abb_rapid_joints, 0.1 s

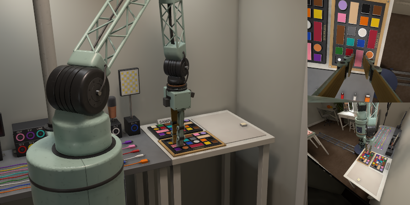R joints -38 49 124 2 7 37, 522 380 44, 0 0 -100, -2 -100 0, 32. Torso joints 226. Base. Camera -183 -1168 795, 34 88 -32, 93 -37 -4
MoveAbsJ [-37.6,49.3,123.8,1.7,7.1,36.8], vmax, fine, tool0;
g_MoveTo 32.0;
Set_torso [226.0];
Set_base [0.0,0.0,0.0];

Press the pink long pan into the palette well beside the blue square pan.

g_MoveTo 15.9;
Set_base [0.0,-0.1,0.0];
